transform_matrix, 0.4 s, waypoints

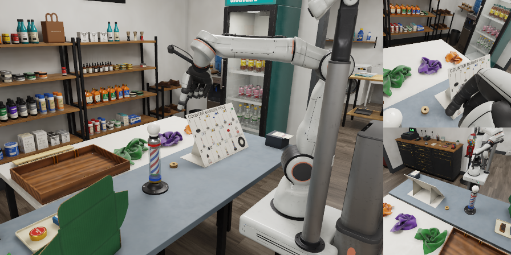R 513 127 422, 29 17 -94, 51 -86 0, 45, tips 21 20 177, 21 112 178, 9 62 105, -14 57 94, -30 55 84. Base. Camera -293 992 714, 63 -71 -32, -75 -66 1
matrix: 0.810 0.511 0.287 0.513 0.482 -0.860 0.168 0.127 0.332 0.003 -0.943 0.422; gripper: 0.045; thumb: 0.021 0.020 0.177; index: 0.021 0.112 0.178; middle: 0.009 0.062 0.105; ring: -0.014 0.057 0.094; little: -0.030 0.055 0.084
base: 0.000 0.000 0.000

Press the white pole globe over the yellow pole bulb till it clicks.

done
